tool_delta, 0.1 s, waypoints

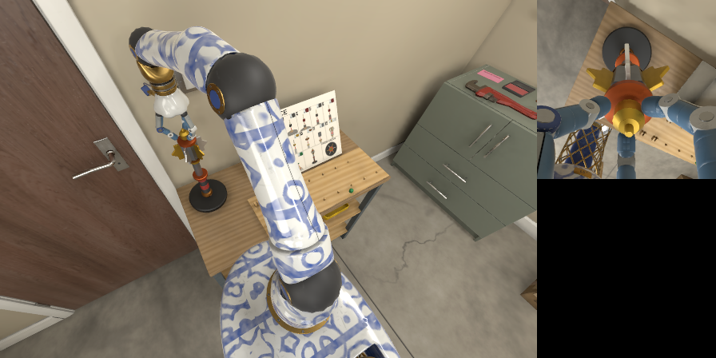R -259 499 530, 0 100 0, 88 0 48, 33, tips 0 -25 146, 21 12 145, -21 12 146. Base. Head -29 54. Camera 867, 0 81 58, 100 0 0

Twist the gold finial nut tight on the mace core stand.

R500501501500500417503t500500500i501501501m498501500 B499499500 E500500
